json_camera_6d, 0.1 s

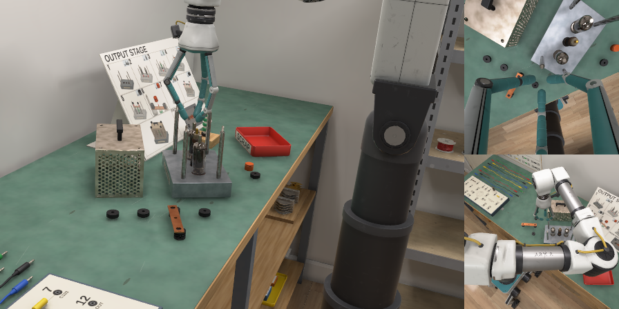R -85 -86 1203, -9 93 35, 97 0 24, 21, tips 0 -18 198, 14 8 198, -14 8 198. Base. Camera 560, 9 -93 -36
{"arm": {"position": [-0.085, -0.086, 1.203], "rotation": [-0.226, -0.366, 0.903, 0.970, 0.004, 0.245], "gripper": 0.021, "thumb": [0.000, -0.018, 0.198], "index": [0.014, 0.008, 0.198], "middle": [-0.014, 0.008, 0.198]}, "base": [0.000, 0.000, 0.000]}

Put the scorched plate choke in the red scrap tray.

{"arm": {"position": [-0.081, -0.110, 1.267], "rotation": [-0.225, -0.369, 0.902, 0.970, 0.004, 0.244], "gripper": 0.027, "thumb": [0.000, -0.020, 0.200], "index": [0.018, 0.010, 0.200], "middle": [-0.017, 0.010, 0.200]}, "base": [0.000, 0.000, 0.000]}
